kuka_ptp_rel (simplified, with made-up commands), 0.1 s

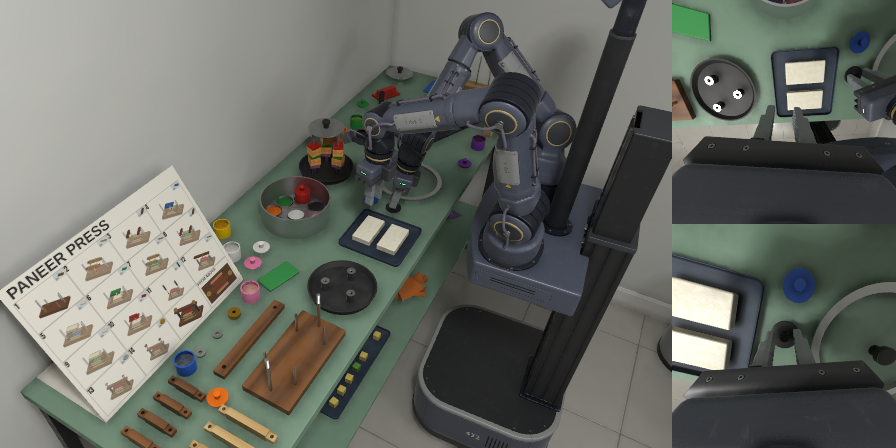R joints -28 50 12 106 -54 37 65, 412 53 36, 20 6 -98, 28 -96 0, 26. L joints -7 11 -4 109 -22 61 1, 405 242 186, 4 -1 -100, -21 -98 0, 26. Torso joints 526. Base. Camera 15 1279 1067, 32 -68 -66, -90 -44 1

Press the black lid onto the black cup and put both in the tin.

R: PTP_REL {A1 -0.13, A2 0.43, A3 -0.39, A4 0.01, A5 -0.34, A6 -0.44, A7 0.44}
R: GRIP(0.3)
